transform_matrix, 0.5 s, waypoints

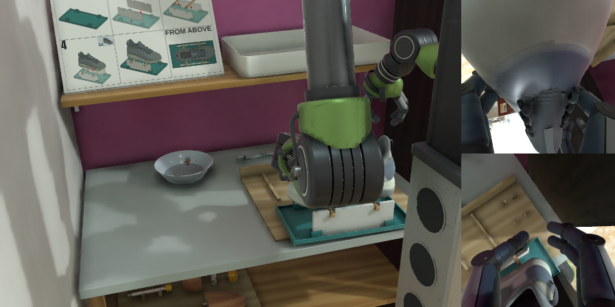R 440 -130 985, 32 -31 -90, -51 -85 11, 26, tips 0 -22 145, 12 21 147, -12 21 146. L 346 47 887, 20 -66 -72, 95 -4 30, 83, tips 0 46 145, 12 -60 147, -12 -48 147. Base. Camera -628 509 1458, 89 -19 -42, -23 -97 -5
right matrix: 0.797 -0.512 0.321 0.440 -0.423 -0.852 -0.309 -0.130 0.431 0.111 -0.895 0.985; gripper: 0.026; thumb: 0.000 -0.022 0.145; index: 0.012 0.021 0.147; middle: -0.012 0.021 0.146
left matrix: 0.226 0.952 0.205 0.346 0.750 -0.036 -0.660 0.047 -0.621 0.303 -0.723 0.887; gripper: 0.083; thumb: 0.000 0.046 0.145; index: 0.012 -0.060 0.147; middle: -0.012 -0.048 0.147
base: 0.000 0.000 0.000

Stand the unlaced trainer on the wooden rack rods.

right matrix: 0.797 -0.512 0.320 0.441 -0.422 -0.852 -0.310 -0.129 0.431 0.112 -0.895 0.985; thumb: 0.000 -0.021 0.145
left matrix: 0.217 0.952 0.218 0.347 0.751 -0.020 -0.660 0.047 -0.624 0.307 -0.719 0.886; gripper: 0.090; thumb: 0.000 0.050 0.145; index: 0.012 -0.064 0.147; middle: -0.012 -0.052 0.147
